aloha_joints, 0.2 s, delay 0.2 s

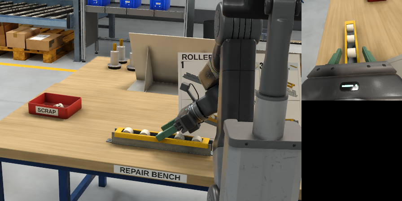R joints -4 25 94 61 60 75, 498 166 903, 17 77 -61, 98 -22 -1, 66. Torso joints 318. Base. Camera -957 193 1520, 94 1 -33, 2 -100 3
[-0.064, 0.434, 1.647, 1.058, 1.055, 1.302, 0.60, 0.318, 0.000, 0.000, 0.000]

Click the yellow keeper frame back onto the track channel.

[-0.050, 0.297, 1.627, 0.986, 1.144, 1.440, 0.96, 0.318, 0.000, 0.000, 0.000]
